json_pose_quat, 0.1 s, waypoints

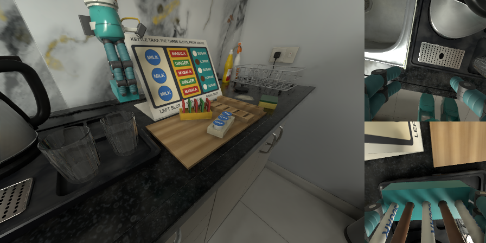R 536 -132 141, -1 0 -100, -100 5 1, 104, tips 0 -60 147, 12 62 147, -12 62 147. L 410 207 219, 1 0 -100, 19 -98 1, 70, tips 0 44 146, 12 -42 147, -12 -42 147. Base. Head -38 30. Camera 179 -56 214, 68 -53 -50, -62 -79 0
{"right": {"position": [0.536, -0.132, 0.141], "rotation": [0.003, 0.690, -0.724, 0.000], "gripper": 0.104, "thumb": [0.000, -0.060, 0.147], "index": [0.012, 0.062, 0.147], "middle": [-0.012, 0.062, 0.147]}, "left": {"position": [0.410, 0.207, 0.219], "rotation": [0.003, 0.996, 0.094, 0.007], "gripper": 0.070, "thumb": [0.000, 0.044, 0.146], "index": [0.012, -0.042, 0.147], "middle": [-0.012, -0.042, 0.147]}, "base": [0.000, 0.000, 0.000], "head": [-0.663, 0.524]}

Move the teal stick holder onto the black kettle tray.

{"right": {"position": [0.569, -0.106, 0.121], "rotation": [-0.001, 0.699, -0.715, -0.001], "gripper": 0.089, "thumb": [0.000, -0.036, 0.148], "index": [0.012, 0.041, 0.149], "middle": [-0.012, 0.041, 0.149]}, "left": {"position": [0.410, 0.207, 0.218], "rotation": [0.006, 0.996, 0.093, 0.012], "gripper": 0.069, "thumb": [0.000, 0.045, 0.146], "index": [0.012, -0.043, 0.147], "middle": [-0.012, -0.043, 0.147]}, "head": [-0.649, 0.514]}
